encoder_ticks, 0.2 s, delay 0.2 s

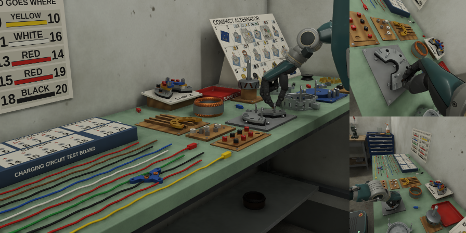R joints 85 86 -105 102 100 -36 -23, 480 -366 42, -1 0 -100, 85 53 0, 5, tips 15 35 124, 23 54 126, 6 57 125, -10 42 56, -22 42 51. Torso joints 711. Base. Camera -178 815 368, 66 -71 -27, -74 -67 -4
3020,3022,855,3213,3183,1637,1783,5,15,35,124,23,54,126,6,57,125,-10,42,56,-22,42,51,711,0,0,2048

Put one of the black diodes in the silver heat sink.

3012,3016,852,3203,3190,1646,1772,0,16,44,122,23,51,124,6,52,123,-10,43,56,-21,41,52,711,0,0,2048
